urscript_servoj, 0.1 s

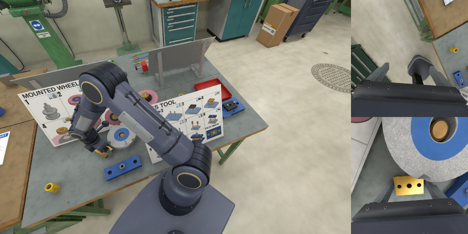R joints -19 60 -6 89 -22 39 115, 500 -57 15, 0 0 -100, -99 -17 0, 89. L joints 10 5 -22 84 -15 80 -6, 359 480 326, 0 0 -100, 42 -91 0, 110. Torso joints 586. Base. Head -52 55. Camera 18 -55 739, 36 -45 -82, -78 -62 0
servoj([-0.3388, 1.0413, -0.1095, 1.5537, -0.3899, 0.6859, 2.0013]) # right
rq_move(48) # right
servoj([0.1746, 0.0948, -0.3845, 1.4622, -0.2624, 1.4044, -0.0974]) # left
rq_move(0) # left
set_torso([0.586])
set_base([0.000, 0.000, 0.0000])
set_head([-0.9022, 0.9541])

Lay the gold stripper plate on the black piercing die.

servoj([-0.3393, 1.0440, -0.1099, 1.5504, -0.3897, 0.6872, 2.0016]) # right
rq_move(102) # right
set_base([0.000, 0.000, 0.0004])
